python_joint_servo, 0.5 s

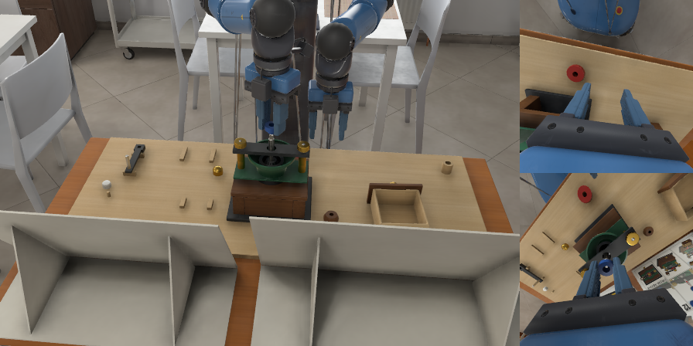R joints -25 24 87 0 -110 56, 524 -4 210, 0 0 -100, 50 86 0, 26. L joints -19 -6 105 0 -99 19, 381 112 100, 0 0 -100, 0 100 0, 55. Torso joints 830. Base. Camera 1393 53 787, -78 -7 -63, -9 100 0
right.servo_j([-0.444, 0.416, 1.511, 0.000, -1.923, 0.970])
right.gripper.move(0.026)
left.servo_j([-0.331, -0.106, 1.836, 0.001, -1.730, 0.333])
left.gripper.move(0.055)
torso.move(0.830)
base.move(0.000, 0.000, 0.000)

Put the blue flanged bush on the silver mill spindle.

right.servo_j([-0.444, 0.414, 1.495, 0.000, -1.904, 0.970])
right.gripper.move(0.000)
